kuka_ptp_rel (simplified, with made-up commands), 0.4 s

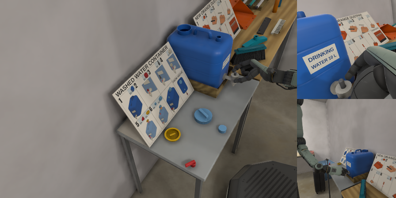R joints 39 -10 63 105 -38 -65, 489 -92 94, 64 52 -56, 71 -68 17, 30, tips 20 22 149, 19 90 150, 8 52 88, -14 48 78. Torso joints 834. Camera -21 787 935, 59 -38 -71, -62 -77 -10

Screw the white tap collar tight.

PTP_REL {A1 7.02, A2 8.30, A3 -7.41, A4 -17.54, A5 -17.83, A6 3.26}
GRIP(29.8)
SET_middle({middle_x 0.0, middle_y -0.2, middle_z 1.2})
